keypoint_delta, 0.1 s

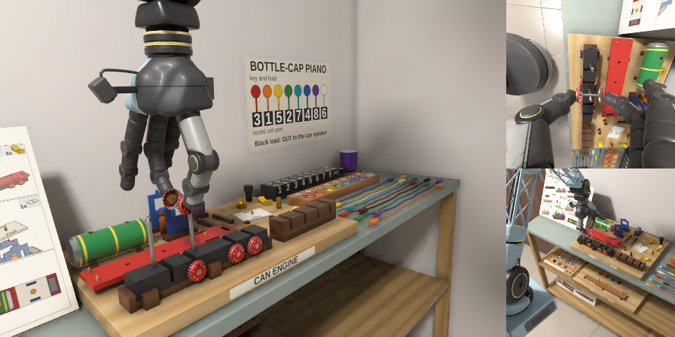R -112 111 464, -5 100 6, -68 -8 73, 45, tips 0 -36 175, 30 99 175, 0 32 177, -30 108 171. Camera 280, -1 19 98, 100 6 0

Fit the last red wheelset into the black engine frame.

R482535483489498510509500488t500526492i500501500m500463486r500501499
